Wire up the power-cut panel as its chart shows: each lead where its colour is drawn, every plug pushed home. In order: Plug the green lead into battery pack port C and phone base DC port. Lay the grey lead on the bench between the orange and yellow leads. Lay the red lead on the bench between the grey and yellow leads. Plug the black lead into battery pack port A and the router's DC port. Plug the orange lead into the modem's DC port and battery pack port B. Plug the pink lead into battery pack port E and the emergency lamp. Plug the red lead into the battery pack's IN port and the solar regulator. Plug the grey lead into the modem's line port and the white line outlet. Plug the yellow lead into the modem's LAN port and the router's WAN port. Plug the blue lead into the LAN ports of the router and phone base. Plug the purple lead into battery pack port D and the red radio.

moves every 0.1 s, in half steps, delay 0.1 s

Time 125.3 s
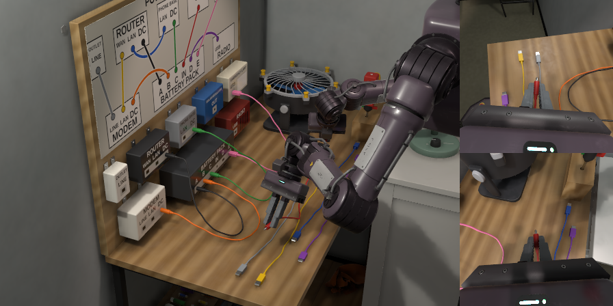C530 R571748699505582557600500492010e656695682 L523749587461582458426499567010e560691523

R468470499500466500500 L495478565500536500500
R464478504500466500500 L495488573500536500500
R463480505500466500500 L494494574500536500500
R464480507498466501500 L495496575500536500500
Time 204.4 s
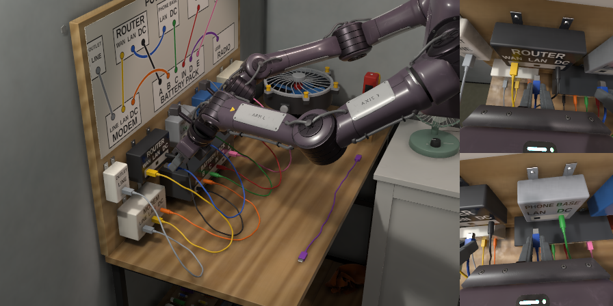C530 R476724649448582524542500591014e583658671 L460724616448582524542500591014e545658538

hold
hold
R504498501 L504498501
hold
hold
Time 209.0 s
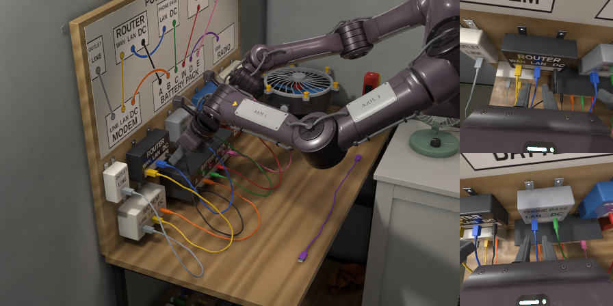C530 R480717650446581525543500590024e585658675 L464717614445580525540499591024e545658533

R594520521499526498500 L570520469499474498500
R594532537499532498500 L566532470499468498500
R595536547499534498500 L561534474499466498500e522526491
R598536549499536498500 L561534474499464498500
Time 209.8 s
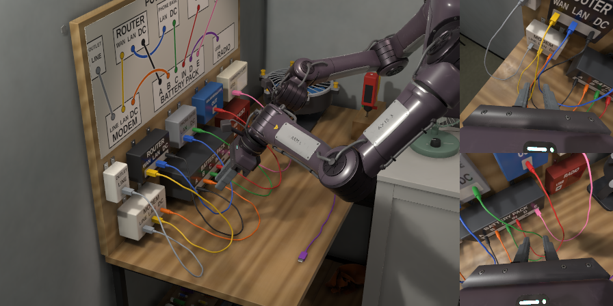C530 R521729665464581546579501561027e612675685 L491729601442581497493499600027e557671522

R595534545500536500500 L561534474499464498500
R595536545500536500500 L562536471499464498500
R596534545499536498500 L562534471498464501500
R596534545499536498500 L563534473498464501500
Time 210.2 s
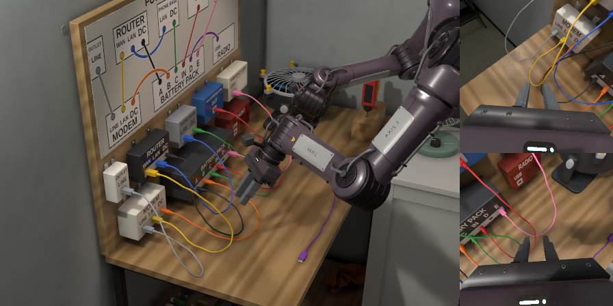C530 R539736674476582552591501541027e628679687 L503736596445582483469499595027e564677523

R596534543500536500500 L563534473500464500500
R596534543502536499500e555500503 L564534471499464498500
R595534541502536499500e554498499 L565534473499464498500
R595534541500536500500 L565534473500462500500
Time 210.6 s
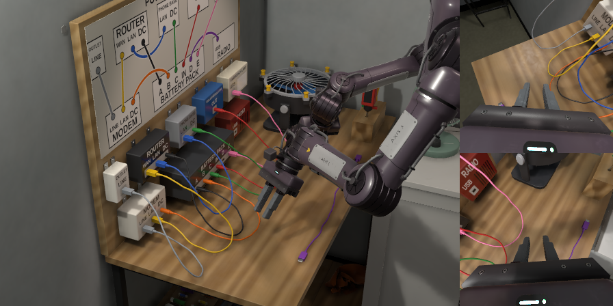C530 R562745685494582557599500511027e642679688 L519745589454582466442500581027e570681524

R598532542500536500500 L565534473500462500500
R597532540500534500500 L565534473500464500500
R595534539502534499500 L565534473500464500500
R590532538501534498500 L561532474500466500500
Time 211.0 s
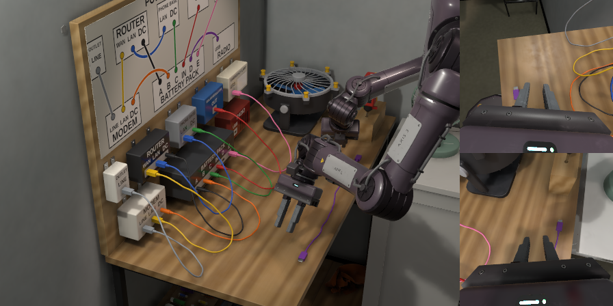C530 R584752695509582556599501483027e656677689 L533753584465582455421500561027e577685524

R583528534500532500500 L556530477500470500500
R563522523500524500500 L542522481500476500500
R540512515502514499500 L528514488500484500500
R521506506500506500500 L513506494
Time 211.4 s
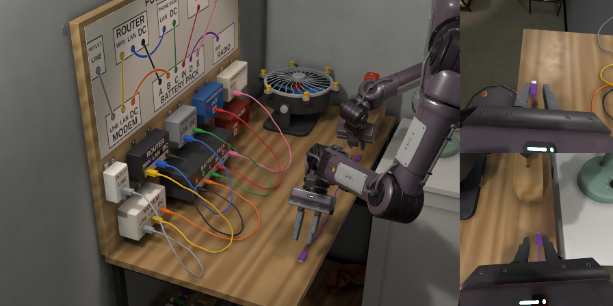C530 R599758702521582553593500463027e666675687 L544758579475582448410500543027e583687525

R506500500500502500500 L505502496500498500500
hold
L501498498
hold
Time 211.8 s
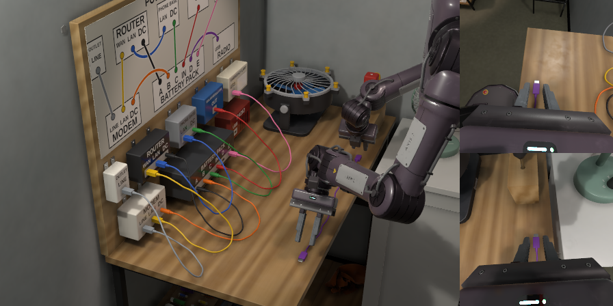C530 R601759702522582553592500462027e668674686 L545759579476582448409500541027e583688525

hold
R499498498 L499500498
L499500496
hold
R501498496
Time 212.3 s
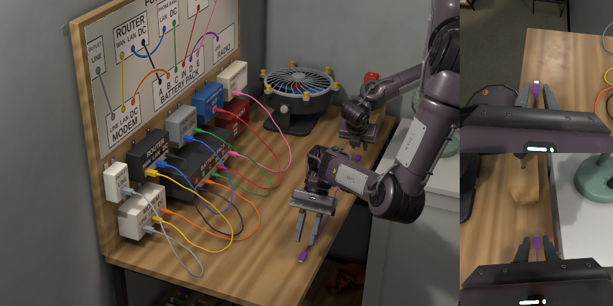C530 R601759702522582553592500462027e667674686 L544759579476582448409500542027e583688525

hold
hold
R500520500500504500500 L499522498
R499540502500508500500 L499542498
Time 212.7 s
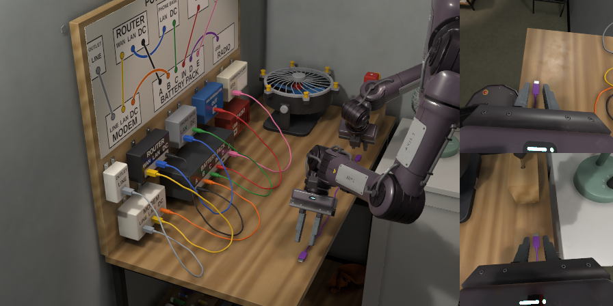C530 R601759702522582553592500462027e667675686 L544759579476582448409500542027e583688525

R499540502 L499540498
R499530498 L499530498
R501520498 L501520498
R503512497 L501514498
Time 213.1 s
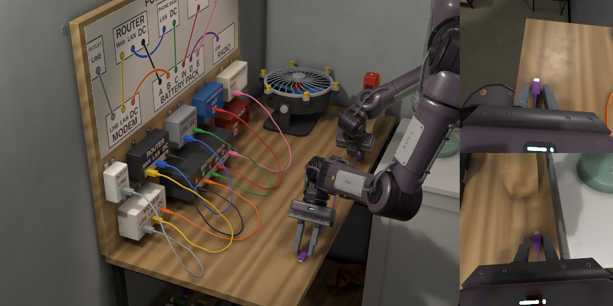C530 R600768702524582552591500458027e663676687 L544768579476582448409500542027e583688528

hold
R501500498
R499500498500500500473 L501500498502500499473
hold
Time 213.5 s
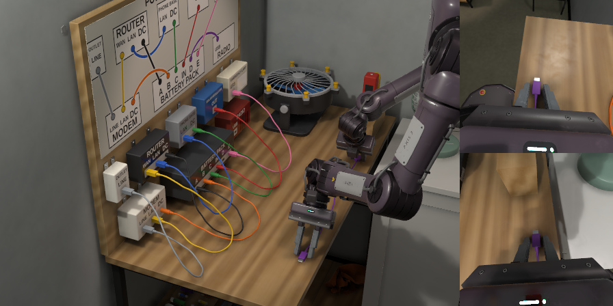C530 R600769702524582552591500458027e662676687 L544769579476582448409500542027e583688528

hold
hold
hold
hold
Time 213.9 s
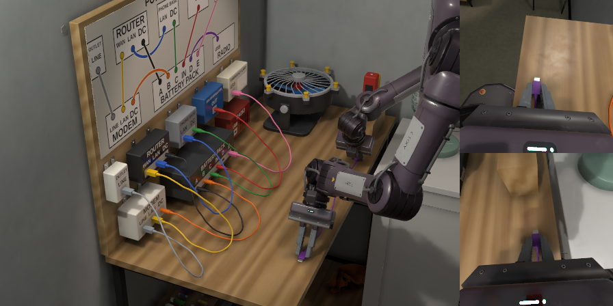C530 R600769702524582552591500458016e662676687 L544769579476582448409500541016e583688528

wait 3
R503490497 L501492498
R503478497 L502480499500502500500
R498460494500494500500 L503460503500508500500
R495446489502486499500 L505446509500512500500
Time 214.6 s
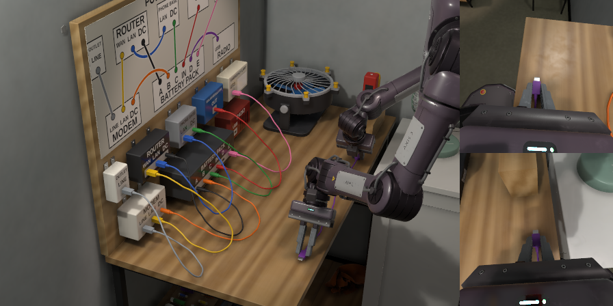C530 R600767702524582552591500458016e663676687 L544767579476582448409500542016e583688527

R491434482502478499500 L507436517501520502500e496496485
R487430477500472500500 L505430524499528502500
R479432477500468500500 L498430530498534501500
R469434478500466500500 L489434534499534498500
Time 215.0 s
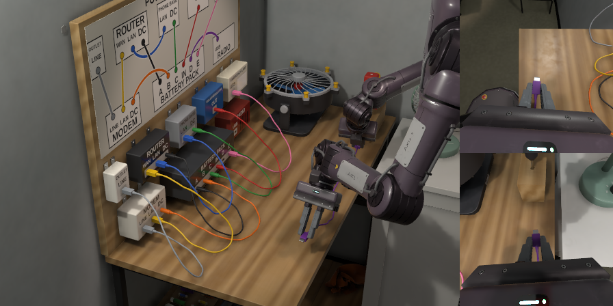C530 R598754699515582555596500473016e668672689 L545754583468582453417499556016e582687523

R455438480502466499500 L470440540499534498500
R445444483502468499500 L451446546500534500500
R435448486500468500500 L438450552500536500500
R432450487500468500500 L434450553500536500500
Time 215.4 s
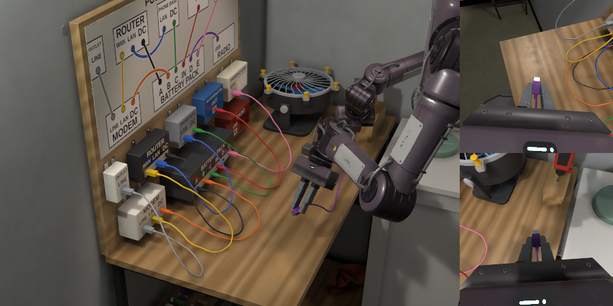C530 R588740695500582558600500499016e668670692 L539740592457582462435500576016e577685525

R432450487500468500500 L434450553502536501500
R432450487500468500500 L435450555502536501500
R432448487501468502500 L434448553500534500500
R431450485501468502500 L436450552500534500500
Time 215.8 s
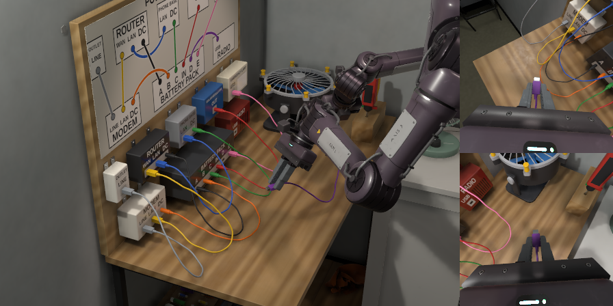C530 R573729693487582556597500523016e663674690 L524730604448582476458500591016e571683530

R435452486500470500500 L440452551500534500500
R442456486500472500500 L445456545502532501500
R457466490500480500500 L458466533502522501500
R475478493500488500500 L475478520500514500500
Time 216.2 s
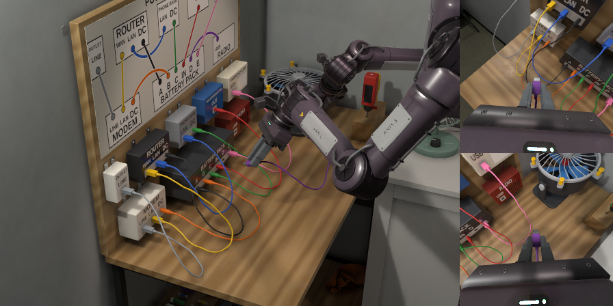C530 R558719690474582551589500545016e656680685 L510720616444582489482500598016e566680536

R488488495501494502500 L490488509500508500500
hold
hold
hold
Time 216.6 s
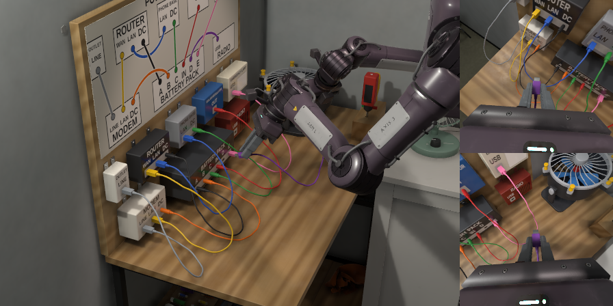C530 R554716689471582550586500550016e654681683 L506717619443582494489500599016e564679539

hold
hold
B500500495
B500500482
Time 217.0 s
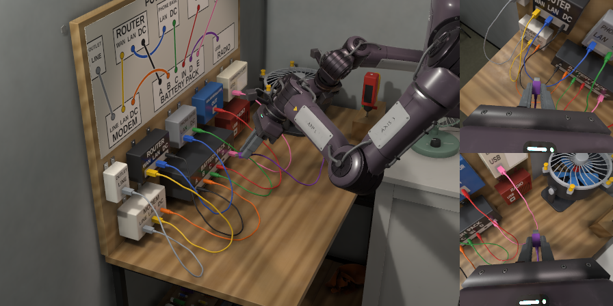C530 R555716689471582550586500550016e654681683 L506717619443582494489500599016e564679538

B500501465
B500501450
B501501441
B501501438
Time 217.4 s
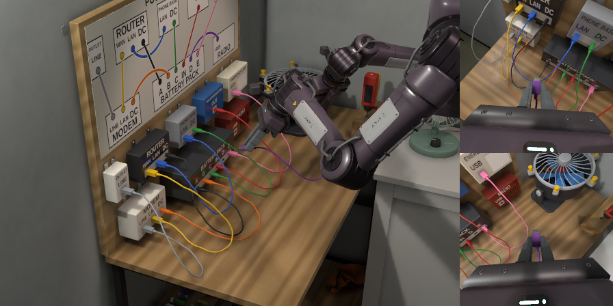C530 R565716697476582552591500542016e663681681 L510717631443582499498500600016e560679546

B500502441
B500501451
B500501466
B500500484
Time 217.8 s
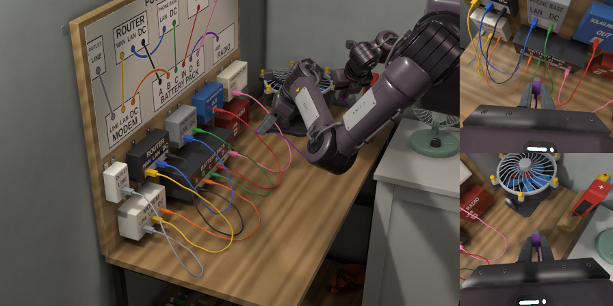C530 R585717708485582555597500525016e679681676 L520717654444582509516500599016e554679560

hold
hold
hold
hold
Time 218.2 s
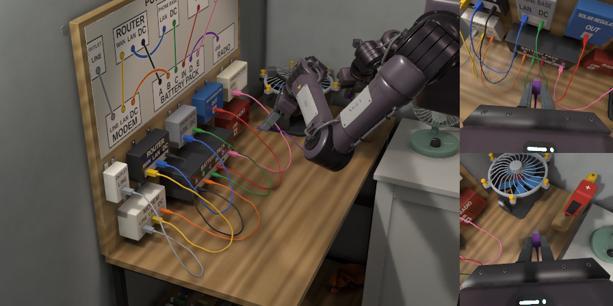C530 R589716710487582556597500522016e682681675 L522717657444582511518500598016e553679563

hold
hold
R501500497 L501500497
R501510497e496514501 L499510496e499512503
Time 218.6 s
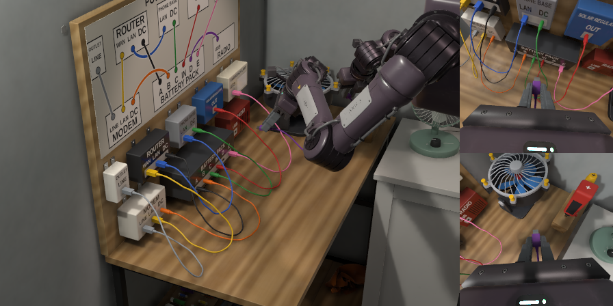C530 R589716710487582556597500522016e682681675 L522717657444582510518500598016e553679563

R501526497e494530499 L499526496e499528503
R501540497e497540502 L501540497e498538501
R501548497e498536511 L501550497e497540502
R501546497e498538508 L501548497e497540502
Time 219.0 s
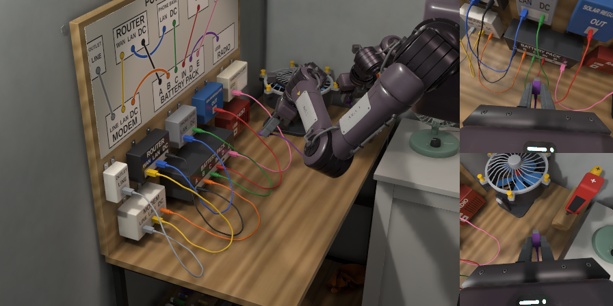C530 R588722710487582556597500522016e682686675 L522722657444582510518500598016e553684562

R501542497e497540502 L501542497e498540501
R501540497e496542501 L501540497e498540501
R501538497e496542501 L501538497e499540503
R501538497e496542501 L501538497e499540503
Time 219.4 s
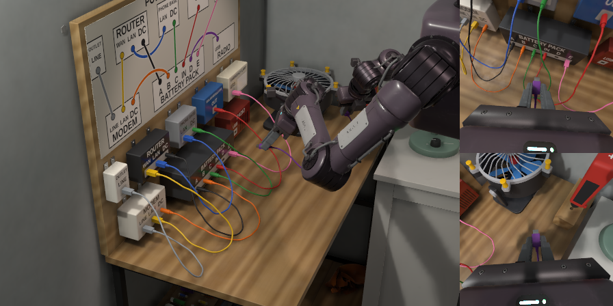C530 R588733710487582556597500522016e682694677 L522733657444582510518500598016e553693562

R501538497e496542498 L501538497e499540503
R501528497e493550490 L501530497e502542503
R501514497e493540486 L501514497e503530505
hold
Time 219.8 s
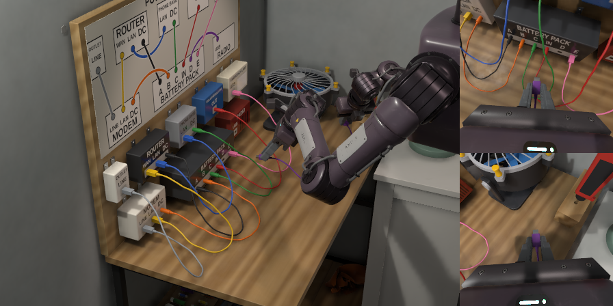C530 R588741710487582556597500522016e682704676 L521741657444582511518500598016e553702562

hold
hold
hold
R487498494500496500500 L497502502
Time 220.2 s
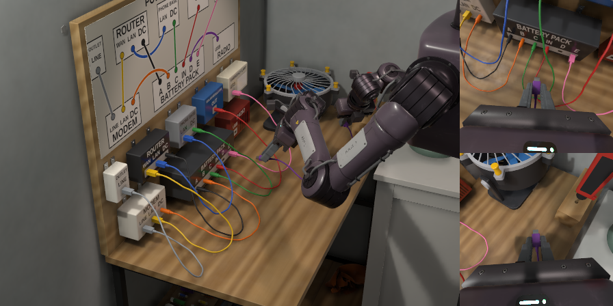C530 R588741710487582556597500522016e682706675 L522742657444582511518500598016e553704563

R468496492500490500500 L493504504500502500500
R442496488500484500500 L488508510500506500500
R420496484500478500500 L482512517500508500500
R406494481500472500500 L479516519500508500500
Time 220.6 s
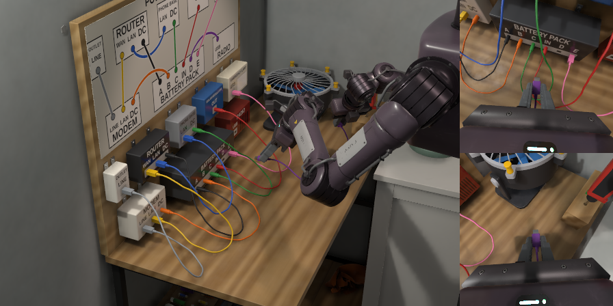C530 R581741708483582555596500529016e676707676 L520743658444582511520500598016e552703564

R400494480500470500500 L480516520502508499500
R399494478501470502500 L480516520503508501500
R399494478499468503500 L480516520501508502500
R403498487498468501500 L479516519500508500500
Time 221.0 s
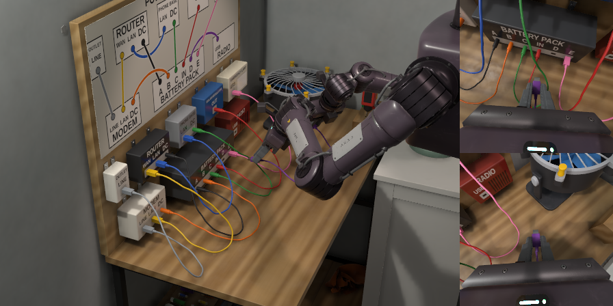C530 R559740705472582550587500549016e660706682 L515747663445582515526500597016e549700566

R411506496498470501500e434470534 L482514519502508499500
R420518510500472500500 L482516519500508500500
R428528526500472500500 L482514519500508500500
R434532534499472503500 L483514518500508500500
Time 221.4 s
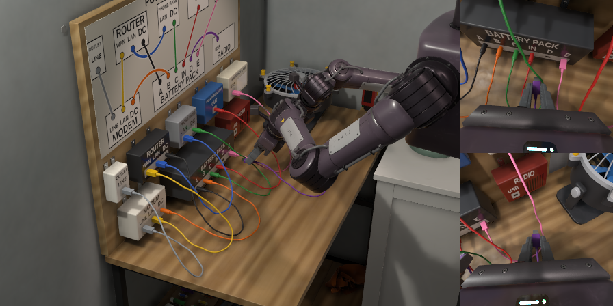C530 R539742704462582543574499567016e646701689 L510751668446582518532500595016e547696570

R438532536499472503500 L483512518501508502500
R439534535498472501500 L483514518501508502500
R438534536498474501500 L481514518502506499500
R441532534501476502500 L482514517502506499500
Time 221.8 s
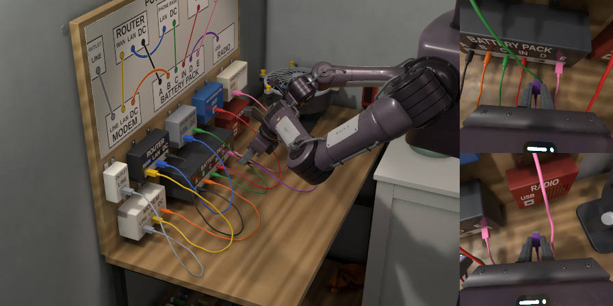C530 R525750712454582533558500581016e637694693 L506754673446582521537500593016e546694574

R448530530501476502500 L484512515500506500500
R461522521500482500500 L489508509500506500500
R477512513500490500500 L496502505
R492504503501496502500
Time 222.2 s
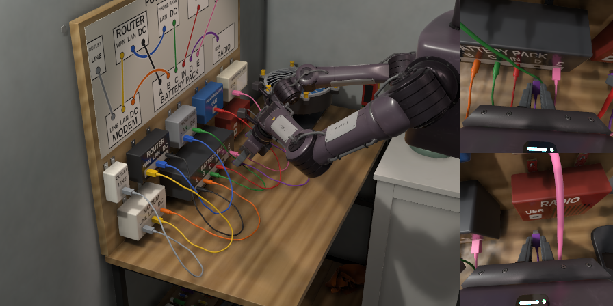C530 R513757720449582525544500590016e626689692 L503757677448582524541500591016e546692578

L502498499
L501498497
R502500499
hold
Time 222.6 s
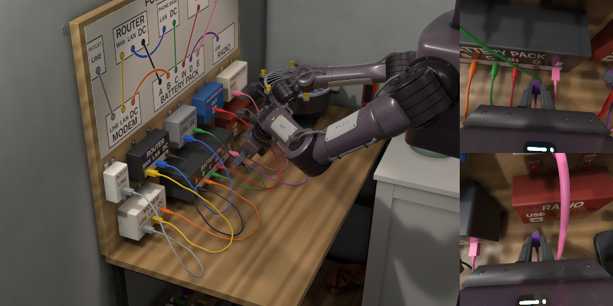C530 R511757720448582524542500591016e625689692 L502758677448582524542500591016e546691578

hold
hold
hold
R500496500 L498498497
R495494503 L494496499
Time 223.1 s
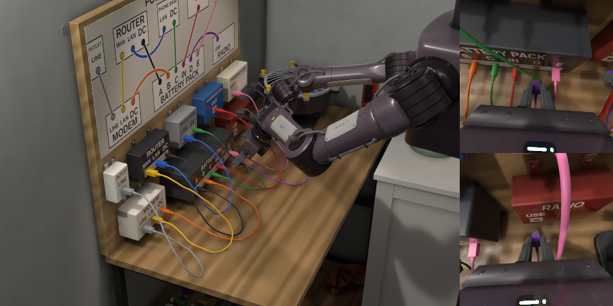C530 R511758720448582524542500591016e624689691 L502758677448582524542500591016e546691578

R493494504500498500500 L490496499
R492494503 L490496499
R495494503 L492496498
R494494502502500499500 L492494498
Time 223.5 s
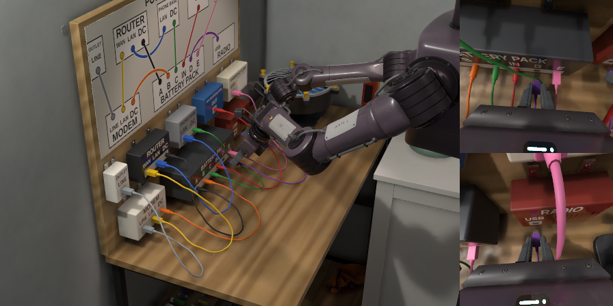C530 R510757722448582524542500591016e622688691 L500757677448582524542500591016e546691579

R494494502 L492496498
R494494502 L493498500
R495496503 L494498502
R494498502 L492496503
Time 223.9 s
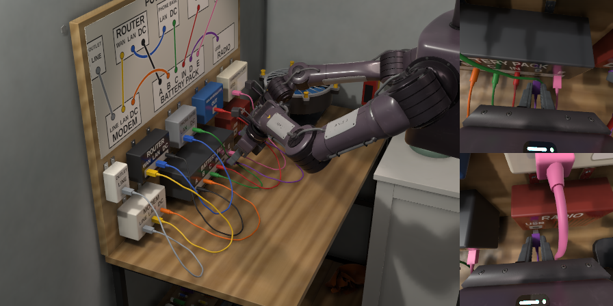C530 R508756723448582524541499591016e620686690 L498757678448582524542500591016e546690580

R491498501 L491496501501500502500
R491496501 L491496501
R492496503 L489496502501500502500
R489496502501500502500 L488496503502500503500
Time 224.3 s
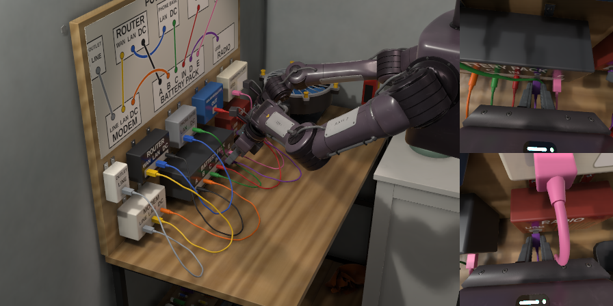C530 R506757724448582524541499591016e617685689 L497757679448582524542500591016e546689581

R486496504 L486496504
R484496506501500504500 L484496506
R483496507 L482496505
R479496509 L482496505
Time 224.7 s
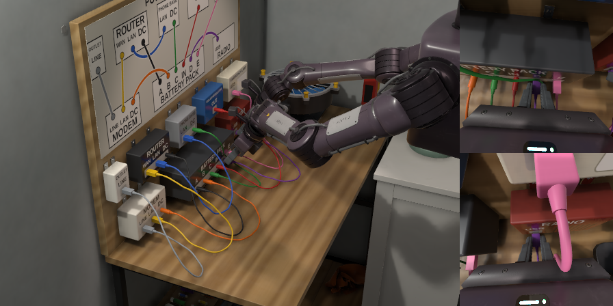C530 R506757724448582524541499591016e614684688 L496757679448582524542500591016e546688583

R482496505502502503500
R499500498501500502500 L501500497500500500500
R499498498 L499498498501500502500
hold
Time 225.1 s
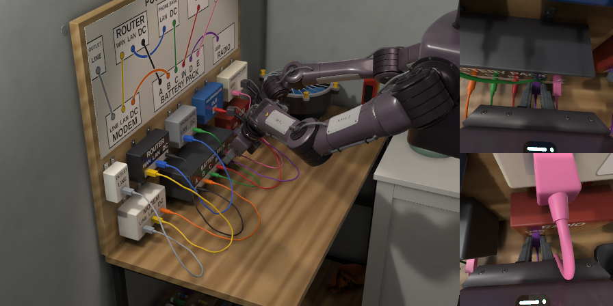C530 R505757724448582524542499591016e613683688 L495757680448582524542500591016e546688583

hold
hold
hold
R496496498502500503500 L498496497502498503500
R496496498502500503510 L498496497502498503510
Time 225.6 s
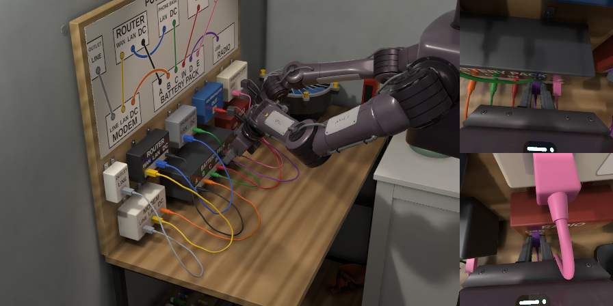C530 R505757724448582524541499591016e614684688 L495757680448582524542500591016e546688583

hold
hold
R499496498
hold
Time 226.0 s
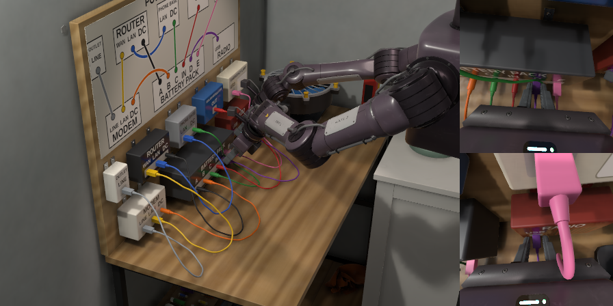C530 R504756725447581525541499591026e615684688 L495757680447581525542500591020e546688582

hold
R505496497 L502496496
R510490493 L508490494
R517482489 L515484490
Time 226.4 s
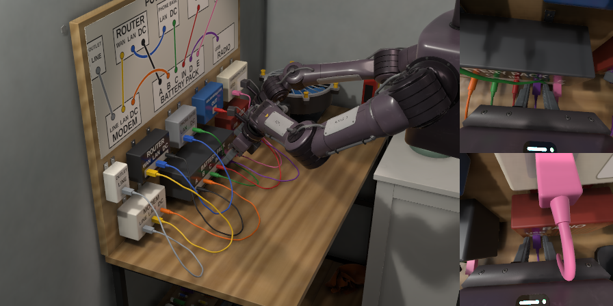C530 R504756725447581525541499591026e615684688 L494756679446581525542500591026e545688582

R529468483 L528470481
R542454472500502500500 L543456471
R548442461500506500500 L551446457
R551434450500510500500 L552442444
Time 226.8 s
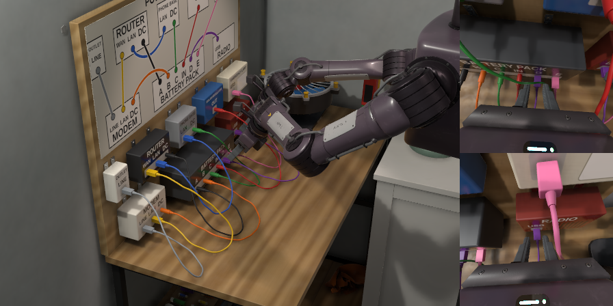C530 R510750721447581525542499591026e624688693 L500750676446581525542500591026e544691575

R548432439500512500500 L548440432
R547434433500512500534 L543444424500500500534
R542444429500514500500e510520486 L532450411
R537454425499516498500e497524473 L521458402
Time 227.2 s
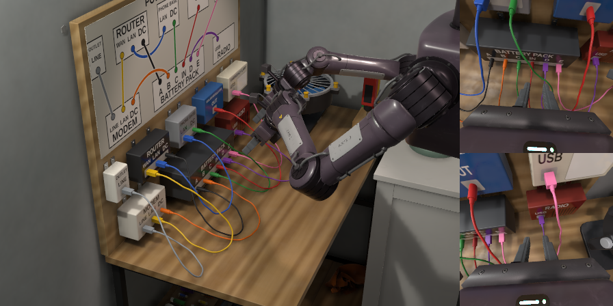C530 R520736709449581530549499587026e635692694 L511738662446580525542499591026e548700561

R534460420499518498500e485534455 L513462396
R532464419499518498500 L510464395
R532466421500516500500 L508468396
R530470430500516500500 L508470404e588538478
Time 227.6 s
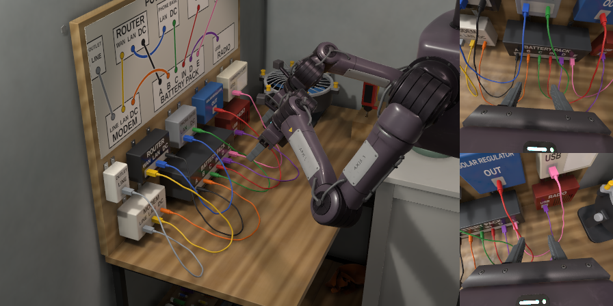C530 R528727693453581535560500580054e634700684 L514729641446580526542499591060e560709546

R525478447499512498500e488540417 L506478426e573528495
R516486466499508498500 L505488453497498499500e548514500
R508492483 L503494479
R504498495500502500500
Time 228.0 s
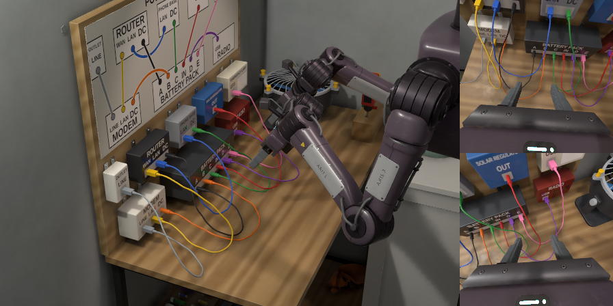C530 R533721681456581539566500575060e632709668 L516724624447581525542499591060e576715542

hold
hold
L503498498
hold
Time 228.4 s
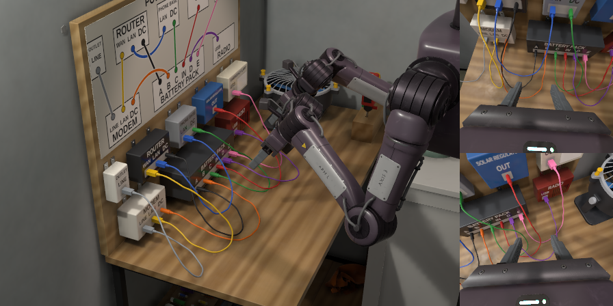C530 R533721681457581540567500574060e631709667 L515724624447581524542500591060e576716542

R503498498 L504498499
R504498499 L506498501
hold
hold
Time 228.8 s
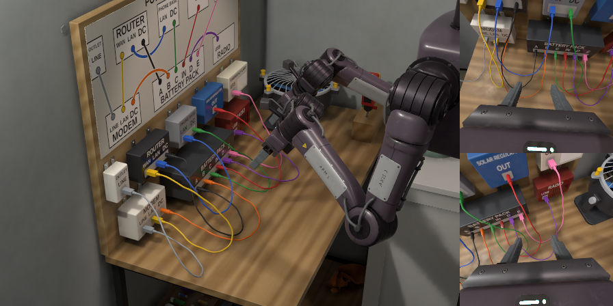C530 R534721680457581540567500574060e632709667 L516724624446581524542500591060e577716542

hold
hold
hold
hold
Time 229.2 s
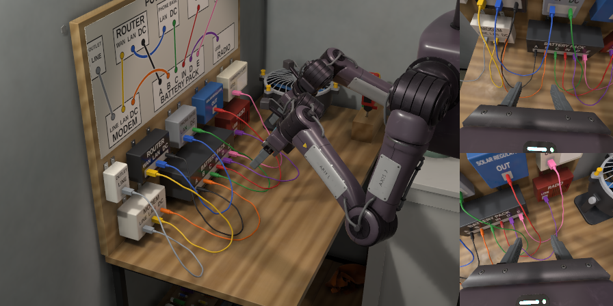C530 R534721681457581540567500574060e632709667 L516724624446581524542500591060e577716542

hold
hold
hold
hold
